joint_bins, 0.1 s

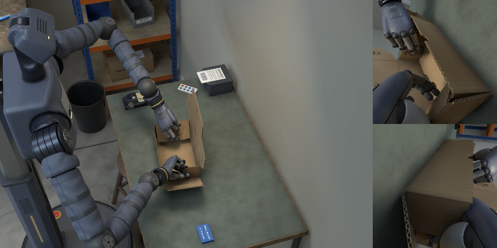R joints 17 49 -55 112 5 -22 -26, 502 -138 38, 82 -6 -56, 8 100 1, 0, tips 14 39 124, 23 52 124, 7 51 125, -10 43 56, -22 42 51. L joints 71 42 -104 107 46 -31 -17, 503 71 52, 51 6 -86, 3 100 9, 53, tips 15 -13 124, 24 -81 125, 6 -81 126, -10 -40 66, -21 -39 59. Torso joints 739. Base. Camera 221 -1229 1543, 17 66 -74, 97 -25 0

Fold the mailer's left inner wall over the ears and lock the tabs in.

128 128 128 128 128 128 128 0 128 128 128 128 128 128 128 128 128 128 128 128 128 128 128 128 128 128 128 128 129 128 138 128 128 128 128 128 128 128 128 128 128 128 128 128 128 128 128 128 128 128
